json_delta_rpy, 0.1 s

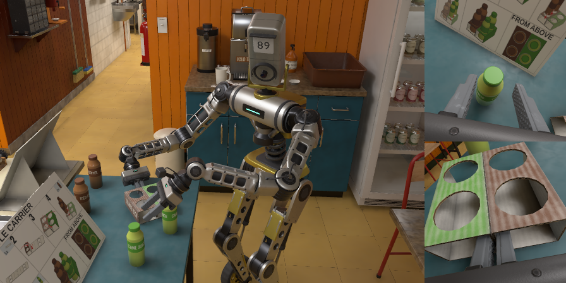R 510 -209 826, 15 84 -53, 99 -17 0, 5. L 676 99 993, 69 -32 -64, -42 -91 0, 50. Base. Camera 1194 1021 1744, -58 -68 -44, -76 65 1

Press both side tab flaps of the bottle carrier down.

{"right": {"grip": 0.37}}
